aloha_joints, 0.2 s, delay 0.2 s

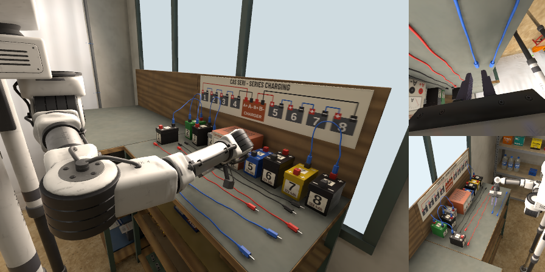R joints 95 83 -93 106 127 -88 90, 578 -166 63, -12 69 -72, -98 -18 0, 21. Torso joints 661. Base. Camera 236 -636 410, 59 74 -33, 79 -61 4
[1.651, 1.446, -1.628, 1.851, 2.208, -1.539, 1.575, 0.19, 0.661, 0.000, 0.000, 0.000]

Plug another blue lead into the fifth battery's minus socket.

[1.660, 1.435, -1.634, 1.857, 2.212, -1.531, 1.583, 0.19, 0.661, 0.000, 0.000, 0.000]
